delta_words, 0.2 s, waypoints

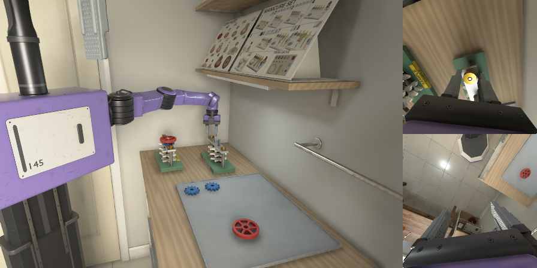R -148 -9 240, 0 100 0, 55 0 84, 94. L 64 432 1330, 0 100 0, 99 0 -17, 38. Base. Camera 572, 0 30 95, 100 -1 0

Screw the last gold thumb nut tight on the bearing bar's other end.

R right 0 tipaway 0 L right 0 ccw 37
